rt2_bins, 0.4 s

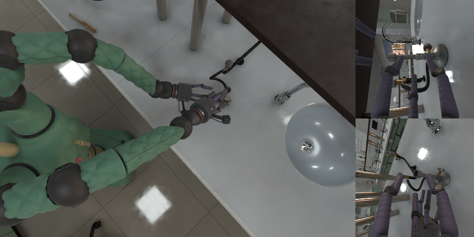R 779 246 1033, 63 62 -47, 45 -78 -44, 56. L 754 283 928, 99 -3 -14, -14 -49 -86, 56. Camera 616 -19 1826, 0 21 -98, 100 4 1

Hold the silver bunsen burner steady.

0 140 144 117 128 128 128 115 149 127 122 128 128 128 115
